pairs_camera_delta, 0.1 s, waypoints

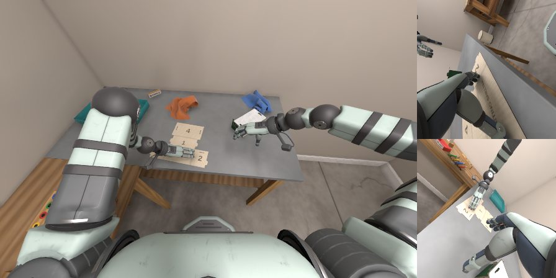R 159 7 586, -16 52 84, -95 -31 2, 81, tips 13 -10 103, 18 89 104, 3 90 105, -11 90 102. L -149 85 715, 2 26 97, -100 -3 3, 81, tips 13 31 89, 18 -111 89, 3 -111 91, -11 -111 88. Base. Head 0 55. Camera 633, 0 -57 -82

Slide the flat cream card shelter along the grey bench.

R: position x=+0 y=+0 z=+0 rotation rx=-0.4 ry=+0.6 rz=+0.2 | L: position x=+17 y=+3 z=+4 rotation rx=-0.1 ry=+0.0 rz=+1.0 thumb thumb_x=+2 thumb_y=+0 thumb_z=+1 index index_x=+3 index_y=+2 index_z=+1 middle middle_x=+0 middle_y=+0 middle_z=+0 ring ring_x=+0 ring_y=+0 ring_z=+0 | base forward=+0 left=+0 turn_left=+0.0 | head pan=+0.0 tilt=-0.9
